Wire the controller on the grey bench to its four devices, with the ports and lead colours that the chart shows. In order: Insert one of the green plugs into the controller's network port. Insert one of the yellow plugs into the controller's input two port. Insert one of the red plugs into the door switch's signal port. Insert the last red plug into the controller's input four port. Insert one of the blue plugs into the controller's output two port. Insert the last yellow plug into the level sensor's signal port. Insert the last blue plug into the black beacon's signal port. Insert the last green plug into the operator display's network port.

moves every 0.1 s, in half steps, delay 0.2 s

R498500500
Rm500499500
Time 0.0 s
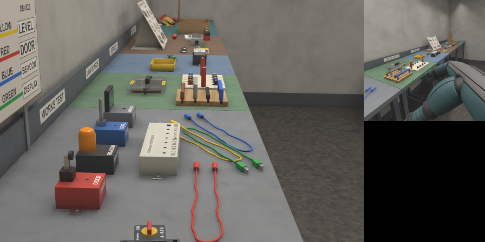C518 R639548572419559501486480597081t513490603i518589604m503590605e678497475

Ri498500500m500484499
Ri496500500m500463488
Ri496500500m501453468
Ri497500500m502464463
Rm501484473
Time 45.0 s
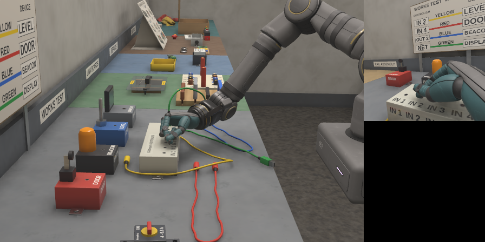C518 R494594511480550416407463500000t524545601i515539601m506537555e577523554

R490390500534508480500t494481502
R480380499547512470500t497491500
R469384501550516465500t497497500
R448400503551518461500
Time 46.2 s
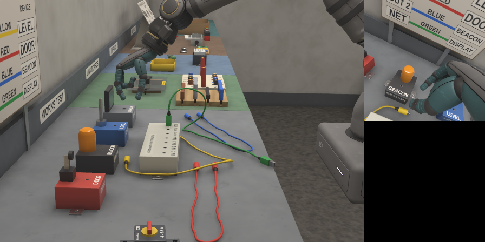C518 R470572516506595469404514522013t514522605i512558605m506537562e565501509

R491564496e462562421
R499540498e483534461
R501522502
hold
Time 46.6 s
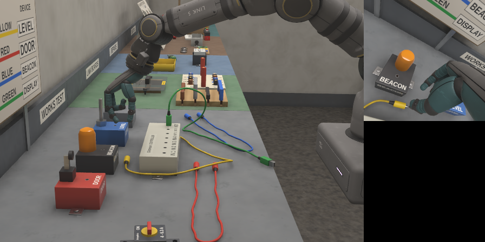C518 R467583516514597479407520532013t514522605i512558605m506537562e557512494

hold
hold
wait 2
R502520500t499501499
R504542499502498500500e492516490
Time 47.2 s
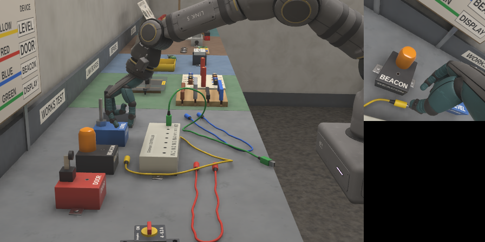C518 R467585516514597479407520532013t514522605i512558605m506537562e556512493

R508568500502494500500e488524491
R509578498502494500500
R508570500502494500500
R506556500
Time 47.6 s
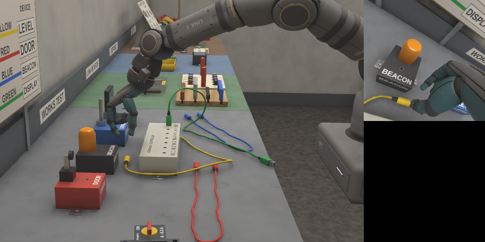C518 R468594516514597480407520530012t513523604i512558605m506537562e555515492

R502540500500498500500
R500532500
R500530502
R500526500
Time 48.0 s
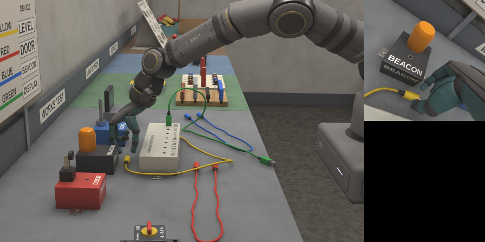C518 R469602516515597481406520528012t513523604i512558605m506537562e553519492

R500518500
hold
hold
Ri497500500
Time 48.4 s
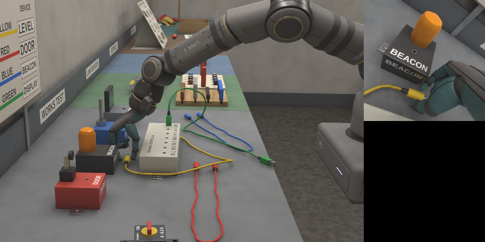C518 R469605516514597481406519528012t513523604i512558604m506537562e552520493

hold
hold
Rt500504500i497499500
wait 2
Rt500504500i497498499
hold
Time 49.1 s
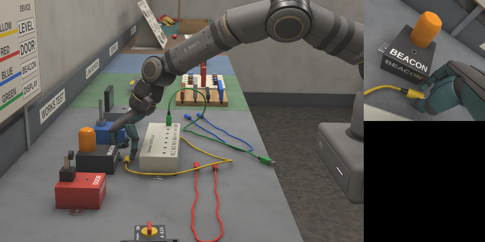C518 R469605516514597481406519528008t513526604i512557605m506537562e552520493

Rt500503500
Rt500504500
Ri498499500
Rt500499500
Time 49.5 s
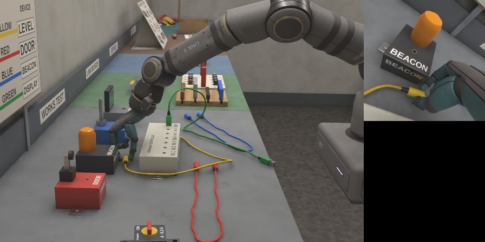C518 R469605516514597481406519528004t513529604i512556604m506537562e552520493

Rt500502499i499501500
Rt501507498i500495499m500500499
Rt501513496i501491497m500500497
Rt501512496i501489497
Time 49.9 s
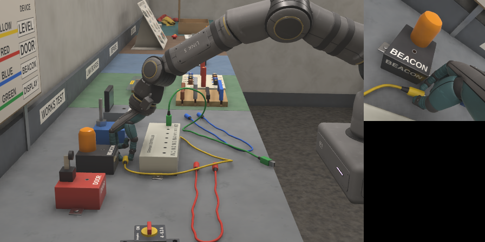C518 R469605516514597481406519528003t513531604i512556605m506537562e552520493

Ri501489497m500500497
Rm500500497
Ri502489497
Rm500500497
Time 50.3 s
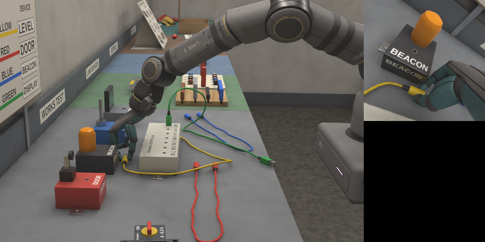C518 R469606516514597481406520528001t513533604i513555604m506537558e552520493

hold
R501500504
R500496518m500500498
R498492534
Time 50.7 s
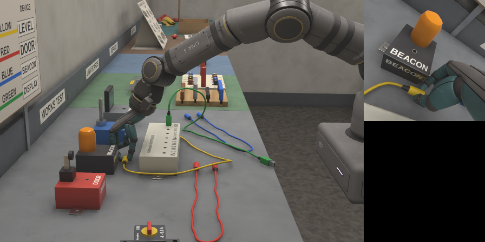C518 R469606516514597481406520528001t513533604i513554604m506537555e552520493

R492492549
R488494555
R484498556
R485500554t501511496m500501499
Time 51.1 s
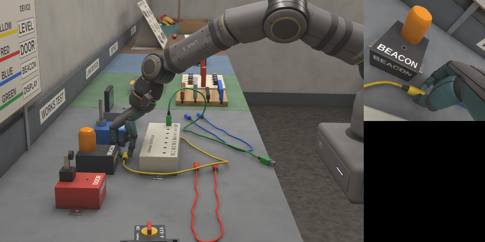C518 R468605522515597481406520528001t513532604i513554604m506537554e551522496

R485504546
R489506534
R493506521
hold
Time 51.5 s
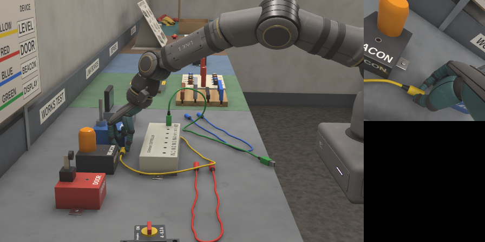C518 R465605530515597481406520528001t514532604i513554604m506538553e549526502

hold
hold
Rt500509497i501492498
Rt500503499i500497499
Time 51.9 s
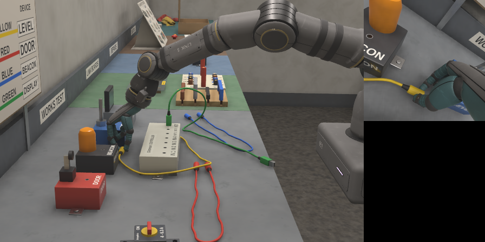C518 R465606531515597481406520528001t514532604i513554604m506538553e549527503

Rt500499500i500501500
Rt500499500i500501500
Rt500498500i500502500
Rt500498500i500503500
Rt500497499i500504500
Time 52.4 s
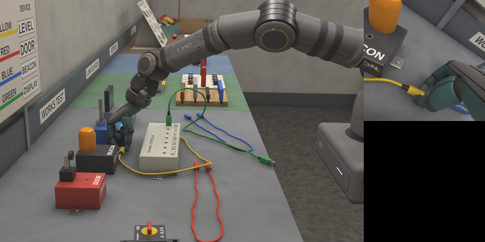C518 R465606531514597481406520528004t514530604i513555604m506538553e549527503

Rt500498500i500505501
hold
Ri500504501
Ri500504500
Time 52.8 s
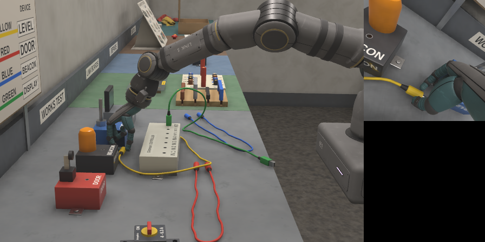C518 R465605531514597481406520528008t514527604i513558604m506538553e549527503

hold
hold
Ri499504501
R500498500502498500500
R500486500508496500500
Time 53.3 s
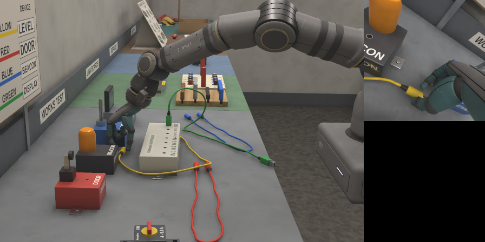C518 R465605531514597481406520528009t514527604i513559604m506538553e549527503

R499474498516492502500
R498460493530486503500t500498500i500500501m500500501
R497456487542480506500t499494500i500498500m500499505
R494456482552474507500i500496500
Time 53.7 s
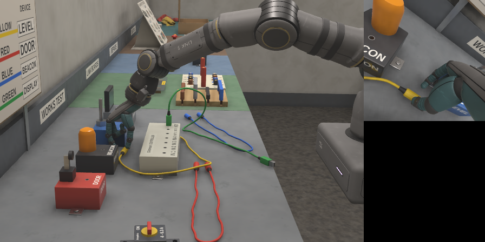C518 R465602531514598489405517526011t514527604i513562605m506538553e550525500

R495462480556472508500i500496500m500500505
R493466480558472508500t500498500m499500505
R493470478556472508500i500499500
R495474480550476506500t500499500m500499503e520510429
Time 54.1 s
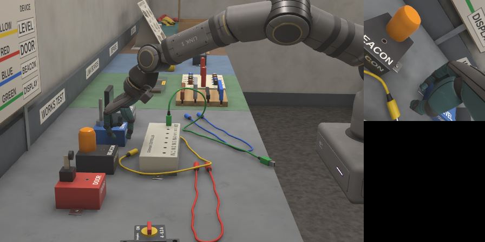C518 R464596529509597521401506515014t513521604i513558606m506537559e553521488

R496478484542480506500m500500502e517516438
R496484491530486505500e513516454
R497490495520490503500
hold
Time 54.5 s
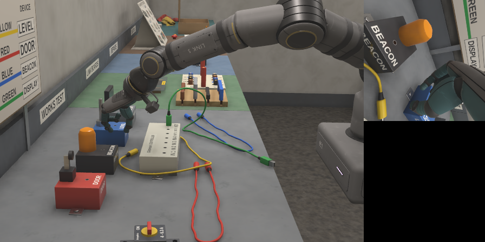C518 R462591527501589546400500503014t513521604i513558605m505537562e556523477

hold
hold
R502476500
R504450501
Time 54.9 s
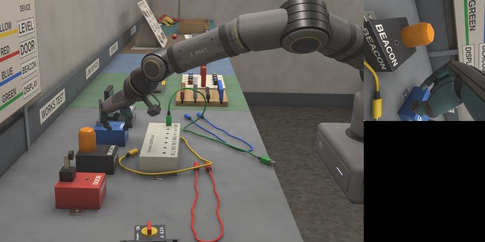C518 R462591527500587550400500500014t513521604i513558605m505537562e556524476

R514414501
R529392501
R549384500
R564392499
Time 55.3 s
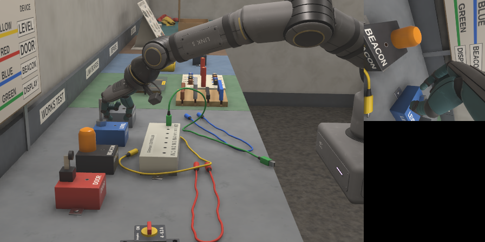C518 R464580527500587550400500500014t513521604i513558605m505537562e560518475

R564416501
R553442503
R533468502
hold
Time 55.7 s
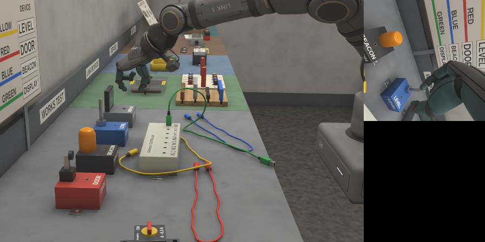C518 R474564526500587550400499500014t513520604i513558605m505537562e569507472

hold
hold
hold
R498498501
R494494499499498504500e501502496
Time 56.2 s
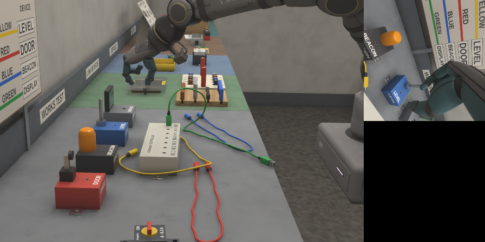C518 R476562526500587550400500501014t513520604i513558605m505537562e571506471

R483486494500494510500e502500499
R472474489499488520500e506494501
R460460488499484529500e507488506
R453442490501484537500e510484509
R449426498503488544500e511480513
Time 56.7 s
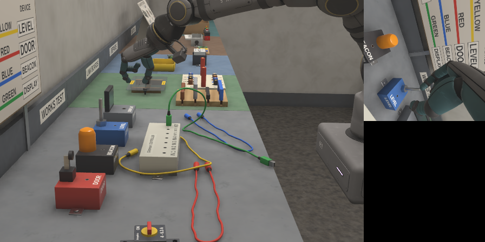C518 R473560525492587550400493496014t513521604i513558605m505537562e572505471

R454412511508496549500e513478515
R464404528512508550500e514476518
R480408547513520547500e514476520
R490426555513534540500e507480522
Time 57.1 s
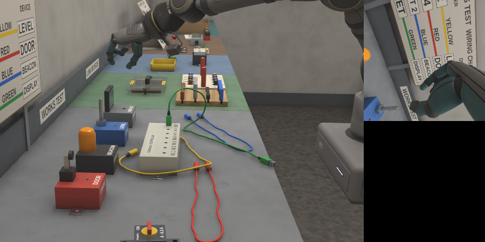C518 R464547525468580551406469490014t513521604i513558605m505537562e573502473

R493464554512548526500e491490529
R493516537506556508500e471506534
R498564518495558486500e456518536
R513594499484554471500e454524538
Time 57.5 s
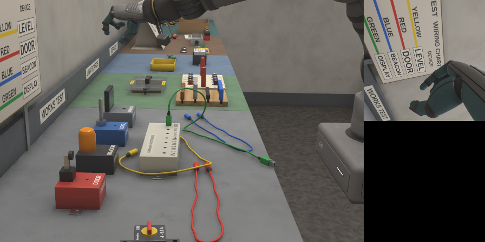C518 R461536533463568564414449505014t513520604i513558605m505537562e573500478

R527604482474550463500e457522541
R541600469467542457500
R547588460464534454500
R546572456464524456500
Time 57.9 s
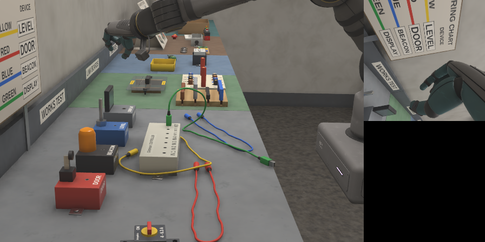C518 R464551533494577564414464535014t513520604i513558605m505537562e565503484

R539554458468516463500
R529536468476510473500e488506524
R517518482485506484500
hold
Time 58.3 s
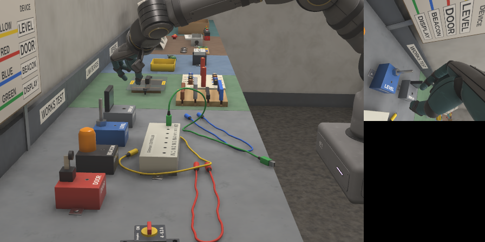C518 R472563525522586547415493552014t513520604i513558605m505537562e562505489

R502500499
hold
hold
R497526503t500502500i500498500
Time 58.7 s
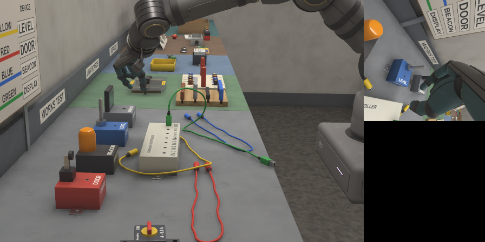C518 R474565523527586542416500554014t513520604i513558605m505537562e562506490

R495556505502500499500t501507499i501493499m500500499
R490598506505500497500t500502500i500497500m500499500
R486624507507498496500t500499500i500501500m500500501
R484642506507498496500m500500501
R484644508507498496500i500502500
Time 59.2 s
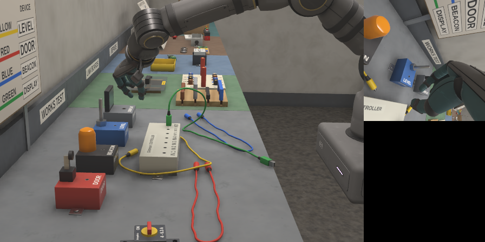C518 R473575524528585544416500554009t513524604i513554605m505536562e558512489

R488624507507500498500
R492600506505500497500
R497572505
R499554504
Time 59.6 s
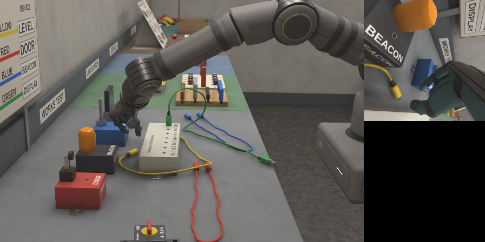C518 R471597525530583548415500553012t513522604i513557605m505537563e551526487

R501532504
R501516502
hold
hold
